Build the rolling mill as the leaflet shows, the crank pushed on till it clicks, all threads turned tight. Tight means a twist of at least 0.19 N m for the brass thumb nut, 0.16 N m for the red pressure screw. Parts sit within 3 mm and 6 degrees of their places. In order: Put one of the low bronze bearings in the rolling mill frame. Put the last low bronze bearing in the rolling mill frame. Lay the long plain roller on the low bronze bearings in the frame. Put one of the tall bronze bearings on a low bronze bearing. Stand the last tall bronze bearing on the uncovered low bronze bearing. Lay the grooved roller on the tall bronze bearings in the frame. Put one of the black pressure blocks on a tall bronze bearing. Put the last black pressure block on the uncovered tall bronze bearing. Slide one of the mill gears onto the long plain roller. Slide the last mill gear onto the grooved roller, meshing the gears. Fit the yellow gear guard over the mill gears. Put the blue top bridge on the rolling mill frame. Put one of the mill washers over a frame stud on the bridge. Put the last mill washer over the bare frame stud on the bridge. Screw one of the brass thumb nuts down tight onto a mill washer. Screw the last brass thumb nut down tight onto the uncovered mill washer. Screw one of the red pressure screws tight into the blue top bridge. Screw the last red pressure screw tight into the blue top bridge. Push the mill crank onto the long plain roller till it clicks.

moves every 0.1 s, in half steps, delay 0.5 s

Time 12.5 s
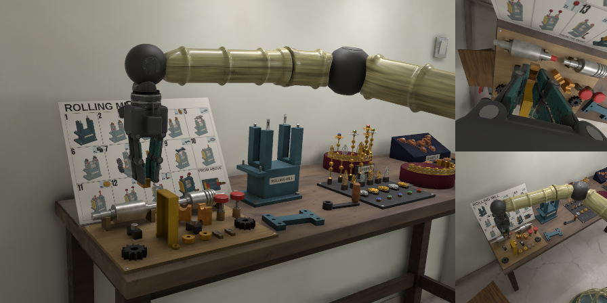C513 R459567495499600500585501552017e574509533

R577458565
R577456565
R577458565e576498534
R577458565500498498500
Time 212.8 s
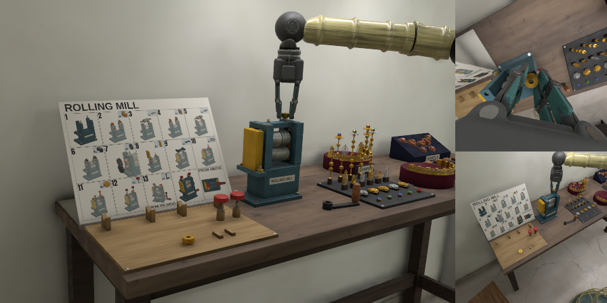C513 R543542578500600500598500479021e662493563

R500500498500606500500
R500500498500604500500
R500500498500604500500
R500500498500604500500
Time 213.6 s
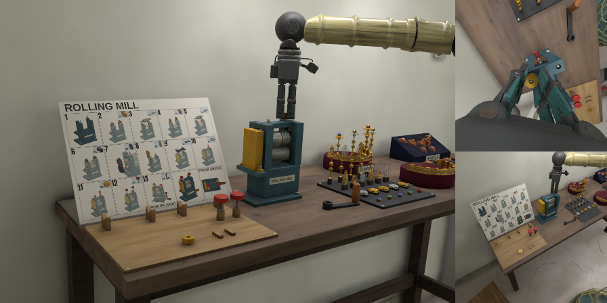C513 R543542578500600500480500402021e662489562

R500500498500566500510
R500500498500538500509
hold
hold
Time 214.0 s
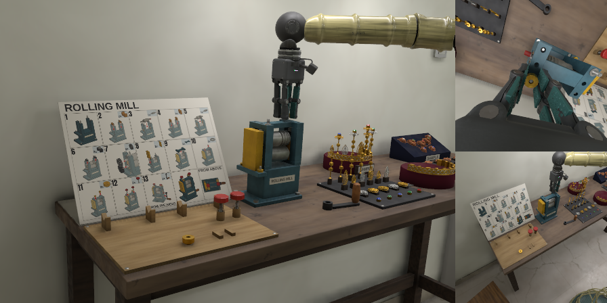C513 R543542578500600500412500453021e662485561

R500496498500492500500
R500498498500470500500
R500498498500442500500
R500500498500418500500e499516506
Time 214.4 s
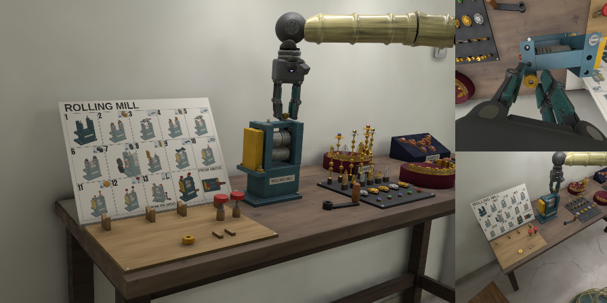C513 R543543578500600500401500483031e662484560

R500498500500404500500
R500500500500398500500
R500498498500394500500
R499498496500394500500
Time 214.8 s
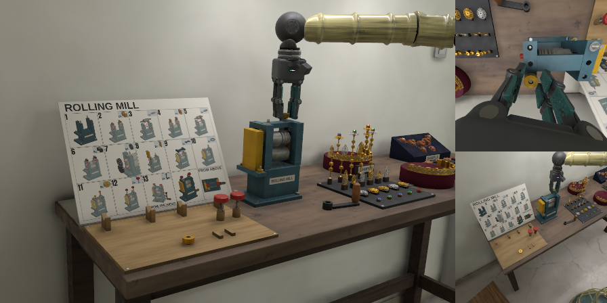C513 R543542578500600500405500468031e662484560

R500500498500396500500
R500500500500396500500
R500498500500396500500
R500498498500396500500
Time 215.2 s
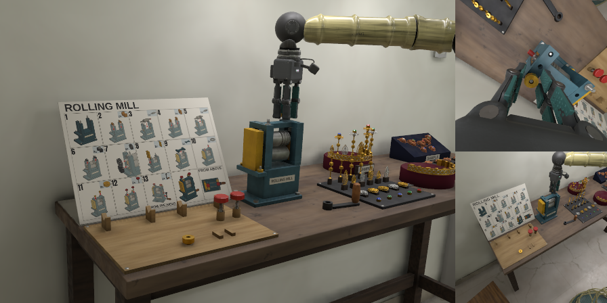C513 R543542578500600500450500413031e662487562

R499498496500396500500e501516504
R500500498500396500500
R500500500500396502500
R500498498500396500500
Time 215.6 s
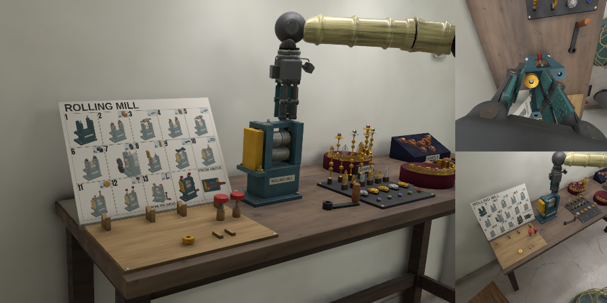C513 R543542578500600500527500404031e662489562

R499498496500396500500
R500498498500394500500
R500500500500394500500
R500500498500396500500
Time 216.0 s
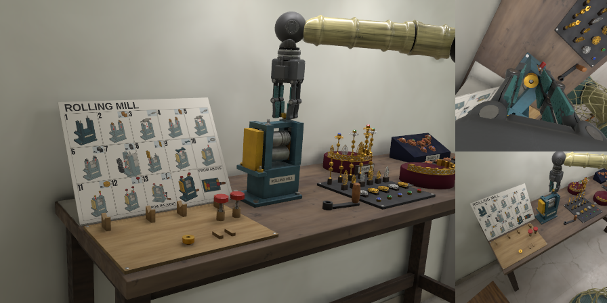C513 R543543578500600500591500459031e662493563

R500500498500396500500
R500498498500400500500
R500498498500416500500
R500498498500436500469
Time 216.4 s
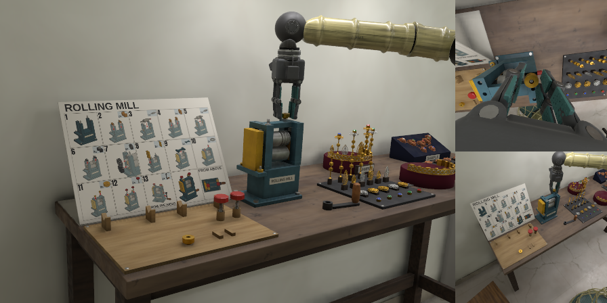C513 R543542578500600500596500526031e662494563

R500498498500466500500
hold
hold
hold
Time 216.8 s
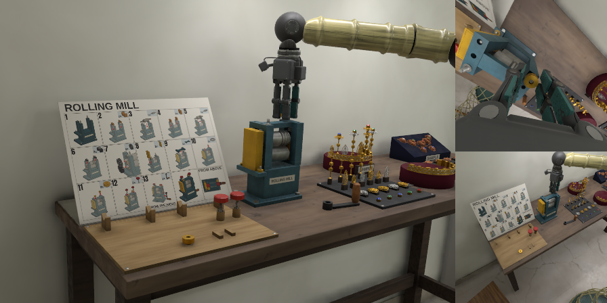C513 R542542578500600500553500585031e662495564

hold
hold
hold
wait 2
R499498496500526502500
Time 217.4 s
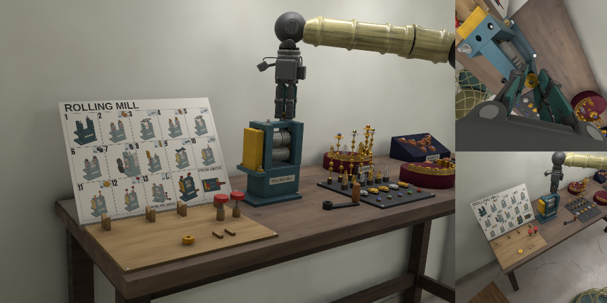C513 R542542578500600500533500594022e662495564

R499498496500558500500e504506501
R499498496500582500500
R499498496500596500500
R499498496500604500500
R499498496500606500500
R499498496500604500500
R499498496500604500500
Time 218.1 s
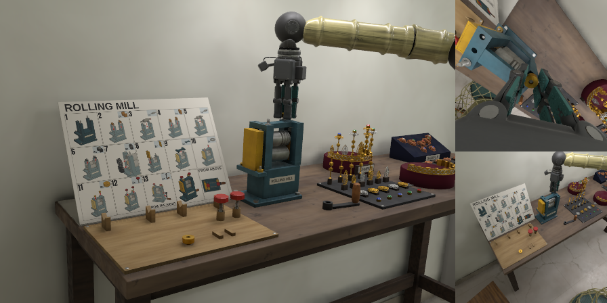C513 R542542578500600500558500582022e662496564

R499498496500606500500
R499498496500606500500
R499498496500606500500
R499498496500606500500
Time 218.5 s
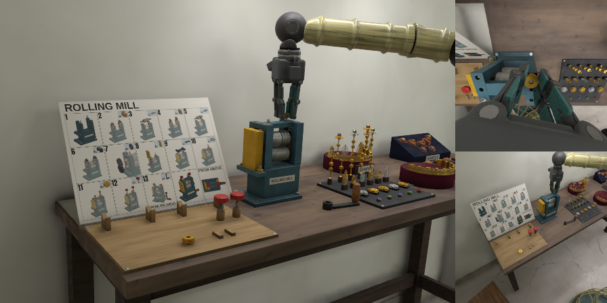C513 R543542578500600500598500519022e662494564

R497498496500604500500
R497498496500604500500e498494498
R497498496500606500500
R497498496500606500500
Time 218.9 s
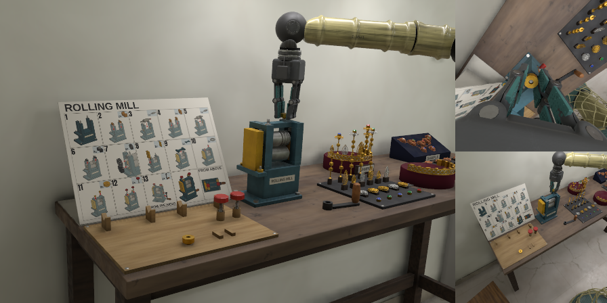C513 R543543578500600500583501444022e662492563

R497498496498606500500
R497498496498606500500
R497498496498604500500
R497498496500604500500
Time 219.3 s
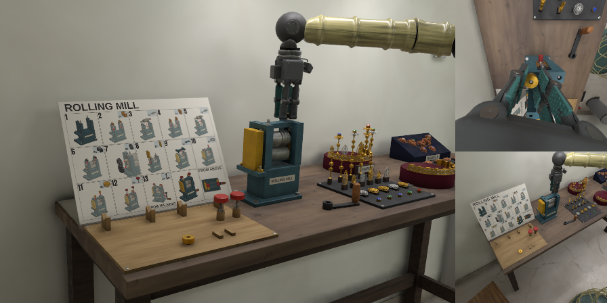C513 R543543578500600501509501400022e662490562

R497498496500602500500e500494498
R497498496500588500500
R498498498500568500510
R498498498500538500509
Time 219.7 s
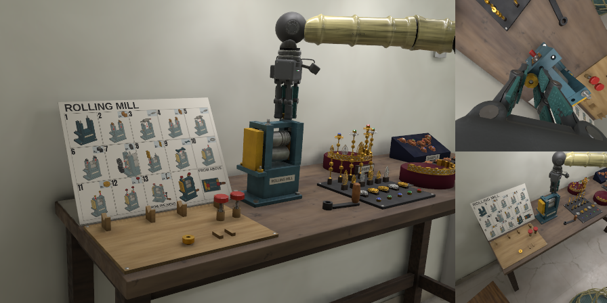C513 R543543578500600501436500423022e662487561

hold
hold
R502500498500494500500
R500498498500470500500
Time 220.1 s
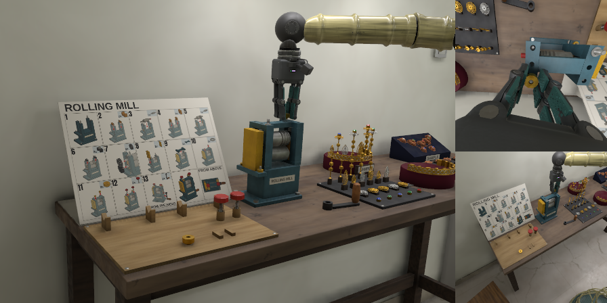C513 R543543578500600501404500472022e662486561

R500498498500442500500
R500498498500418500500
R500500498500404500500
R500500498500398500500
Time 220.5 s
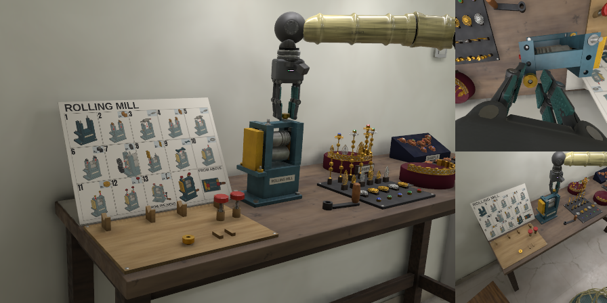C513 R542543578500600500402500482031e662485561

R500498498500396500500
R500498498500394500500
R502500500500394500500
R500498500500396500500
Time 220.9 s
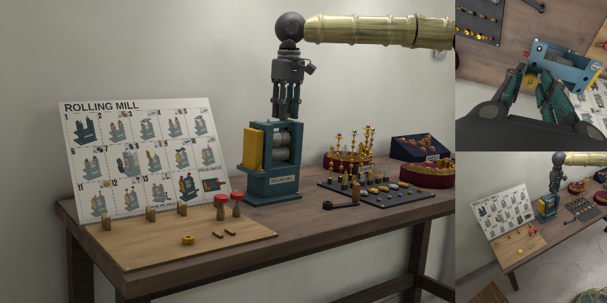C513 R542542578500600500421500438031e662486561

R500498498500396500500
R500498498500396500500e501516504
R500500498500396500500
R500500498500396500500
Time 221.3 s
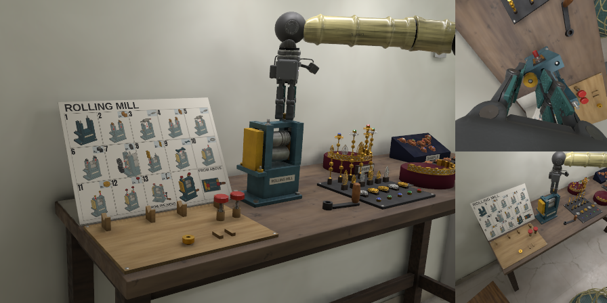C513 R542543578500600500488500401031e662488562

R500498498500394500500
R500498498500396500500
R500498498500396500500
R500498498500396500500
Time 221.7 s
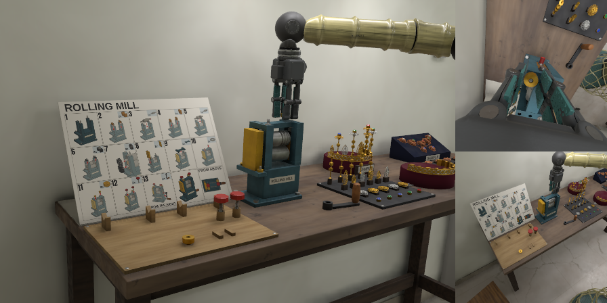C513 R542543578500600500561500421031e662491563

R500500498500396500500
R500500498500396500500
R500498498500394500500
R500498498502400500500
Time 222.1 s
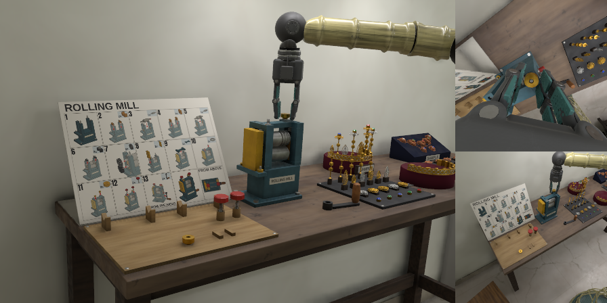C513 R542542578500600500599500487031e662493563

R502500500502414500500
R500498498500436500469
R500498498500468500500
R500498498500490500500
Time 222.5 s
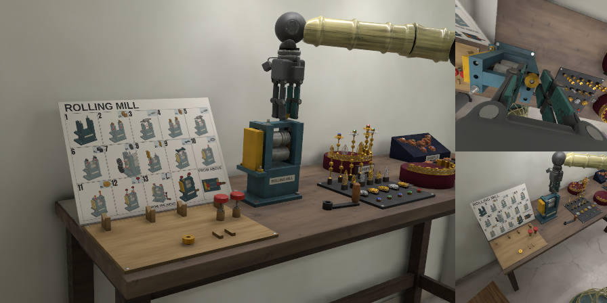C513 R542543578500600500579500561031e662494564

hold
hold
hold
R499498496500528500500e500506502
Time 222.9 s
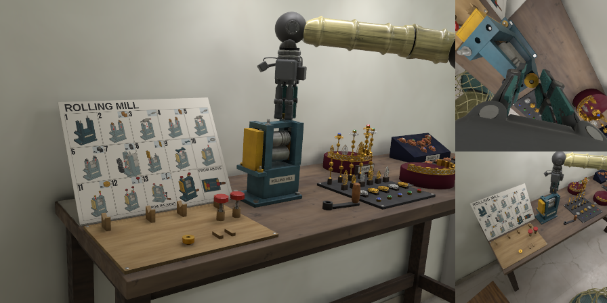C513 R542542578500600500534500594023e662495564

R499500496500558500500
R499500496500582500500
R499500496500598500500
R499500496500606500500
R499500496500606500500
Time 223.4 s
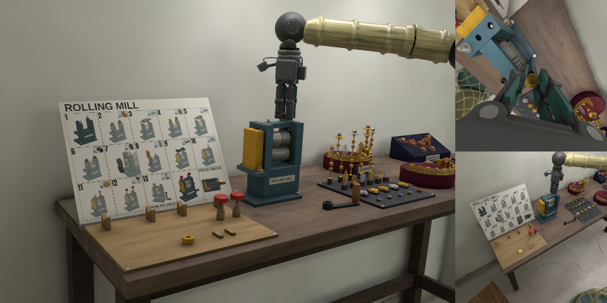C513 R543543578500600500532500595022e662495564

R499500496500606500500
R499500496500606500500
R499500496500606500500
R499500496500606500500
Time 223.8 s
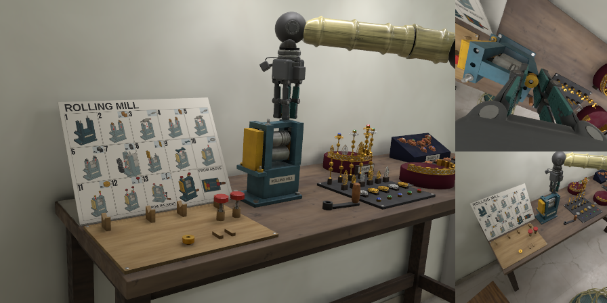C513 R543543578500600500577500563022e662495564

R499500496500608500500e500500500
R499500496500608500500
R499500496500606500500
R499500496500606500500
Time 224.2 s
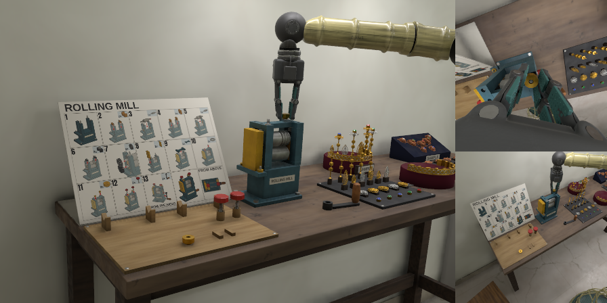C513 R543543578500600500600500490022e662493563

R499500496500606500500
R499500496500606500500
R499500496500606500500
R499500496500606500500
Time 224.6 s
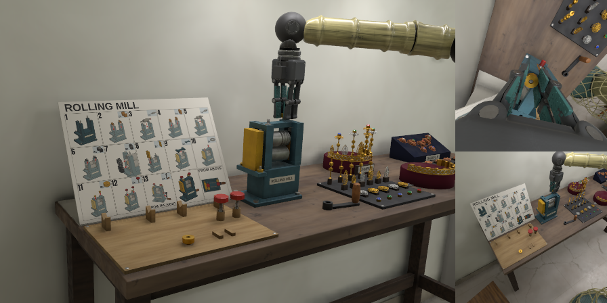C513 R543543578500600500563500422022e662492563

R499500496500606500500
R499500496500604500500
R499500496500602500500
R499500496500588500500
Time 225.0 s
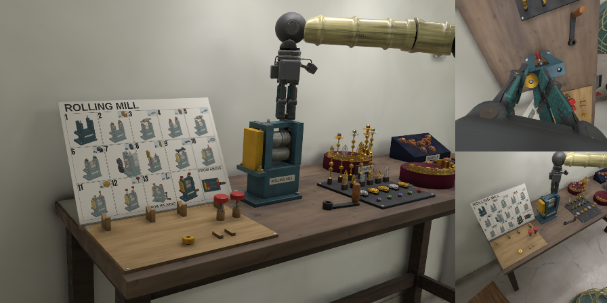C513 R543543578500600500490500401022e662489562

R497500496500568500510e496496499
R499498496500538500509
hold
R499498496500502500500
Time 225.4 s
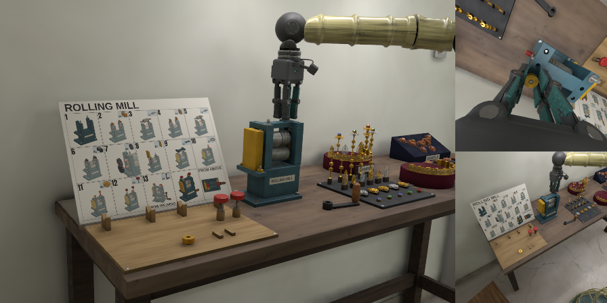C513 R543543578500600500423500436022e662486561

hold
hold
R500500500500494500500
R500500500500470500500
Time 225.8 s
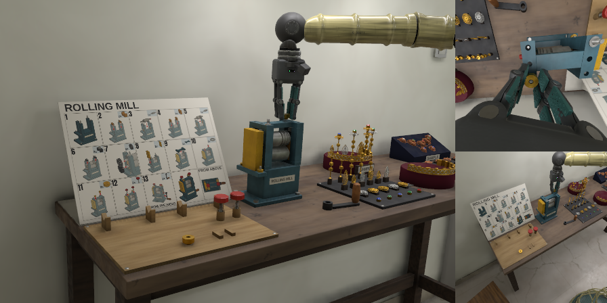C513 R543543578500600500402500482022e662485561

R500498498500444500500
R500498498500418500500
R500500498500402500500
R500500498500398500500
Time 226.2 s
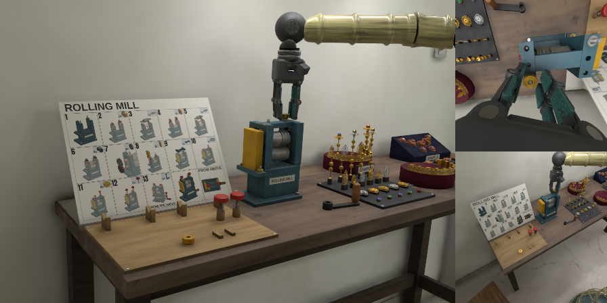C513 R542543577500600500402500482031e662485561

R500498498500396500500
R500498498500394500500
R500500500500396500500
R500500500500396500500
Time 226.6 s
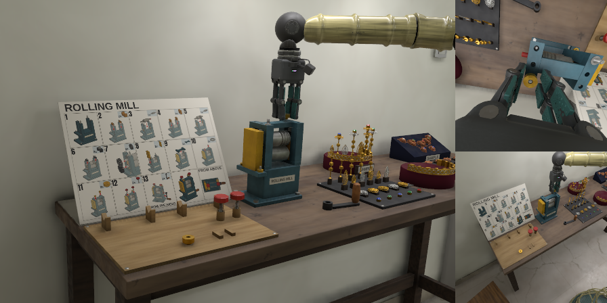C513 R542543578500600500416500446031e662486561

R500498498500396500500e501518506
R500498498500396500500
R500500498500396500500
R500498498500396500500
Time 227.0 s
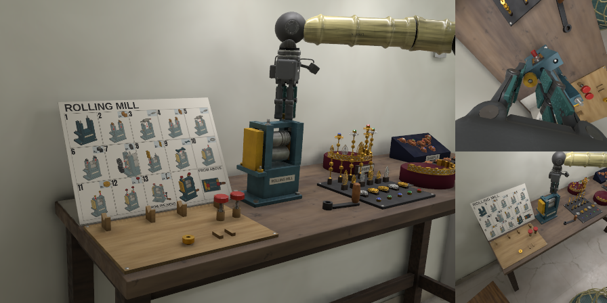C513 R542543577500600500478500402031e662488562

R500500498500396500500
R500498498500394500500
R500498498500394500500
R500498498500396500500
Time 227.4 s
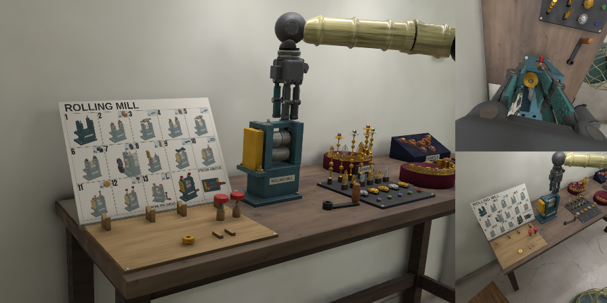C513 R542543578500600500553500415031e662491563

R500500498500396500500
R500500498500396500500
R502500498500396500500
R502498500500400500500
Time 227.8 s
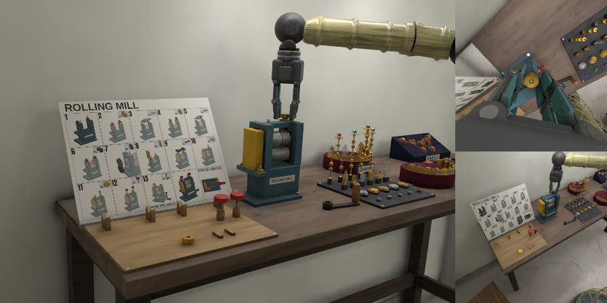C513 R542543578500600500598500478031e662493563

R500498500500414500500
R498498498500436500469
R500498498500466500500
hold
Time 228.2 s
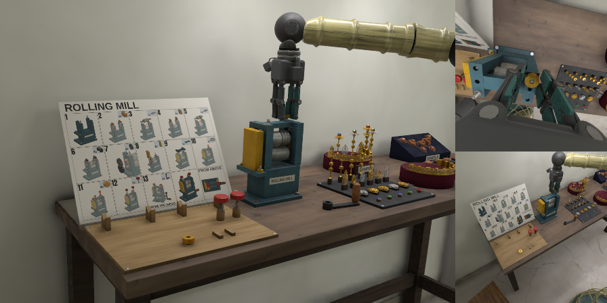C513 R542543578500600500585500553031e662494564

hold
hold
hold
R499498496500526500500e502508502
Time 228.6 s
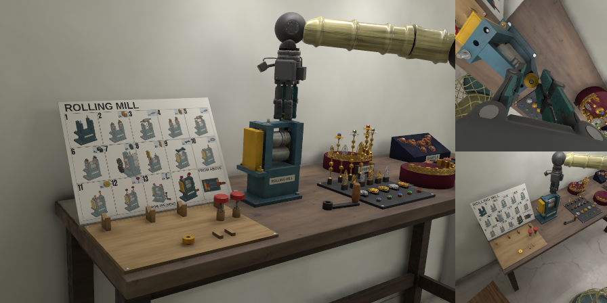C513 R542543578500600500537500593028e662495564

R499498496500554500500
R499498496500576500500
R499498496500592500500
R499498496500600500500
R499498496500600500500
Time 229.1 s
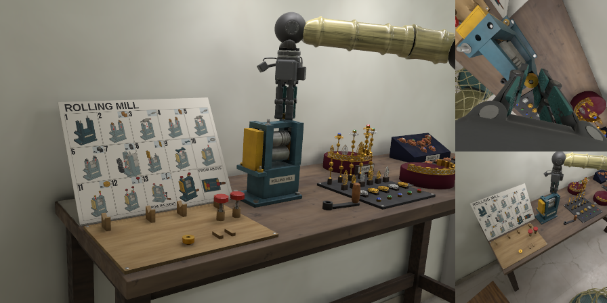C513 R542543578500600500539500592022e662496564

R499498496500600500500
R499498496500602500500
R499498496500602500500
R499498496500600500500
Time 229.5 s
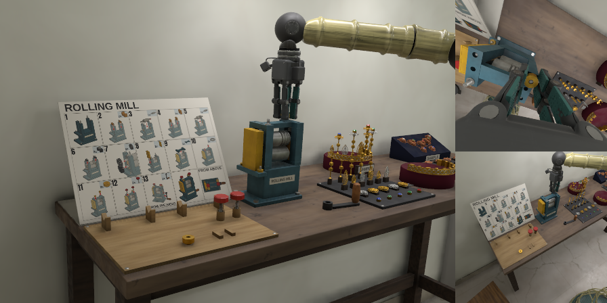C513 R542543578500600500581500558022e662495564

R499498496500600500500
R499498496500602500500
R499498496500602500500e498496498
R497498496500600500500
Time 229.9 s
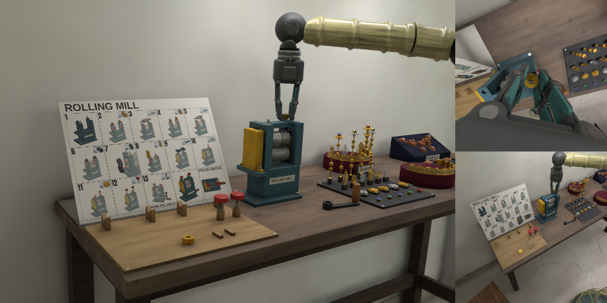C513 R543543578500600500599500487022e662493563

R497498496500600500500
R497498496500598500500
R497498496500584500500
R497498496500566500510
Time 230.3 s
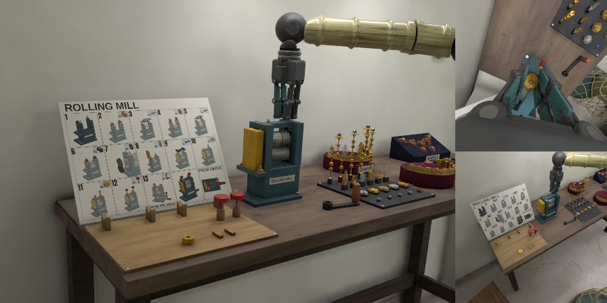C513 R543543578500600500564500423022e662491563

R497498496500538500509
R500498498
R502500500500502500500
R500500500500496500500
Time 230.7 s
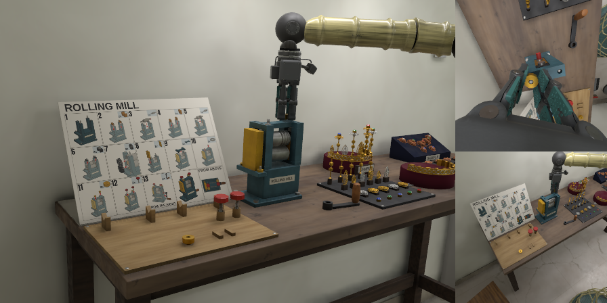C513 R543543578500600500497500400022e662490562

R500498498500474500500
R499498496500446500500
R500498498500422500500
R500498500500406500500
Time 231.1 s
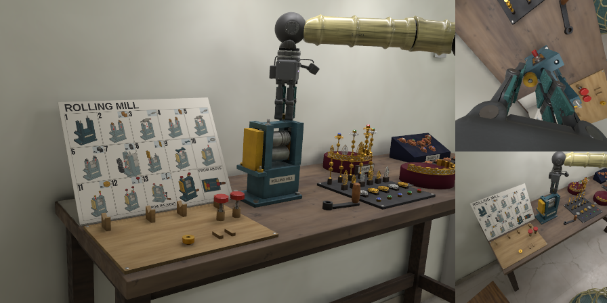C513 R542543578500600500474500404031e662489562

R500500498500400500500
R500500498500400500500
R500498498500412500500e499514504
R500498498500428500500
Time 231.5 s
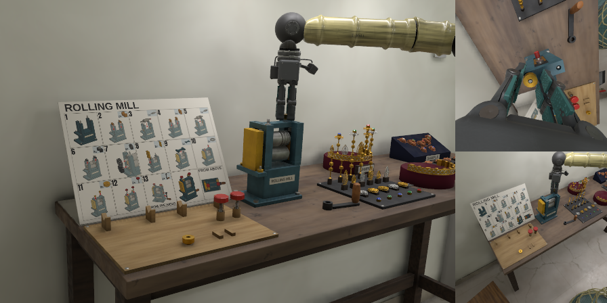C513 R542543577500600500501500400031e662489562

R500498498500456500500
hold
R500498498502498500500
R500500498502500500469
